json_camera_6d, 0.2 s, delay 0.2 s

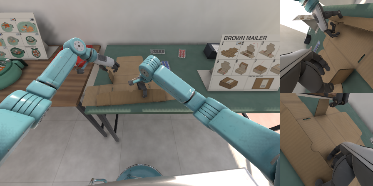R 11 1 617, 9 80 59, -29 -54 79, 40, tips 15 9 116, 15 84 117, 6 44 74. L -175 -134 641, -5 27 96, -99 11 -8, 26, tips 8 -23 123, 21 -66 122, 5 -61 110. Base. Camera 511, 0 -61 -80
{"right": {"position": [0.011, 0.001, 0.617], "rotation": [-0.951, 0.243, -0.188, -0.295, -0.545, 0.785], "gripper": 0.040, "thumb": [0.015, 0.009, 0.116], "index": [0.015, 0.084, 0.117], "middle": [0.006, 0.044, 0.074]}, "left": {"position": [-0.175, -0.134, 0.641], "rotation": [0.127, 0.958, -0.258, -0.991, 0.111, -0.077], "gripper": 0.026, "thumb": [0.008, -0.023, 0.123], "index": [0.021, -0.066, 0.122], "middle": [0.005, -0.061, 0.110]}, "base": [0.000, 0.000, 0.000]}

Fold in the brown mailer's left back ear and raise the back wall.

{"right": {"position": [0.011, 0.010, 0.623], "rotation": [-0.950, 0.247, -0.189, -0.295, -0.518, 0.803], "gripper": 0.042, "thumb": [0.014, 0.011, 0.115], "index": [0.015, 0.094, 0.118], "middle": [0.006, 0.044, 0.074]}, "left": {"position": [-0.174, -0.118, 0.666], "rotation": [0.121, 0.958, -0.260, -0.992, 0.105, -0.073], "gripper": 0.032, "thumb": [0.008, -0.022, 0.123], "index": [0.021, -0.072, 0.124], "middle": [0.004, -0.065, 0.116]}, "base": [0.000, 0.000, 0.000]}
